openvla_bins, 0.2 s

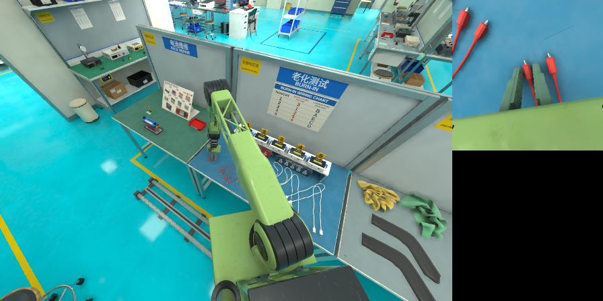R -108 86 1309, -6 93 37, -99 -9 8, 20. Base. Head -10 52. Camera 1088, 0 -62 -79

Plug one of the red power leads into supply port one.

128 128 129 128 128 128 0 128 128 128 128 128
